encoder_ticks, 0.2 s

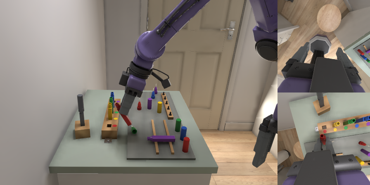R joints 144 2 -26 106 30 -26 -1, 521 -452 103, 28 -19 -94, -55 -83 0, 17. L joints 142 -4 40 91 -5 -69 67, 475 -7 165, 0 0 -100, 0 -100 0, 94. Torso joints 694. Camera 834 57 421, -54 -74 -40, -82 58 3
3688,2072,1752,3250,2392,1749,2041,17,3667,2005,2499,3081,1991,1259,2809,94,694

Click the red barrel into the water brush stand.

3708,2101,1777,3304,2352,1981,1943,0,3668,2004,2499,3081,1991,1260,2810,94,694
